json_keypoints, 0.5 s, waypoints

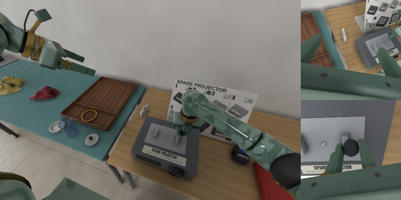R 463 -12 158, 1 0 -100, 22 -98 0, 29. L 418 376 458, 63 -41 -65, -54 -84 1, 110. Base. Camera 126 28 670, 67 24 -70, 34 -94 0
{"right": {"points": [461.9, -11.8, 278.2, 458.2, 12.4, 158.2, 468.8, -35.5, 158.3]}, "left": {"points": [342.1, 426.0, 536.5, 383.0, 321.7, 458.6, 453.3, 431.0, 457.6]}, "base": [0.0, 0.0, 0.000]}

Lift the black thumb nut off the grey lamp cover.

{"right": {"points": [478.6, -74.1, 242.3, 477.2, -63.8, 122.3, 481.8, -83.7, 122.2]}, "left": {"points": [341.3, 425.5, 536.7, 382.3, 321.2, 458.8, 452.6, 430.6, 457.9]}, "base": [-0.1, 0.2, -0.001]}
